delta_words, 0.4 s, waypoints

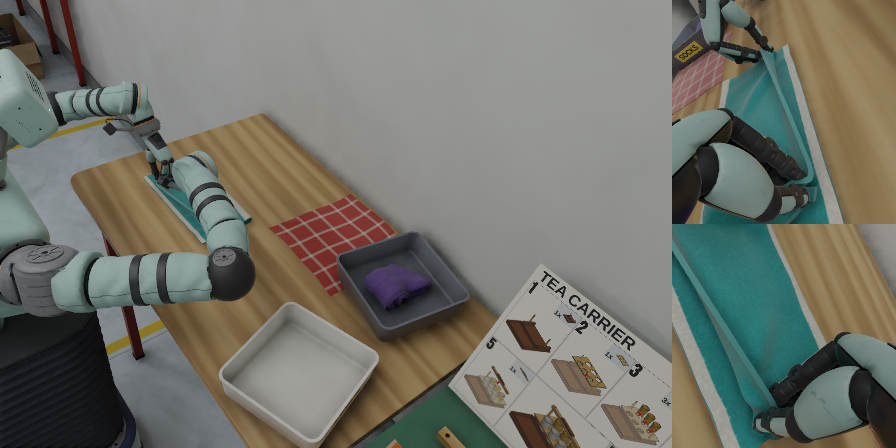R -202 937 963, -10 97 -22, 43 24 87, 0, tips 14 29 106, 20 41 105, 3 40 106. L -352 935 1115, -10 99 -7, -85 -5 53, 2, tips 12 -31 105, 18 -45 106, 3 -47 105. Base. Camera 1784, 7 68 73, 100 -10 0

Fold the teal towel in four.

R down 3 near 2 tipaway 0t500518494i497491497m501495497 L down 2 tipaway 0 close 2t502486495i499511496m500504498 B500500500
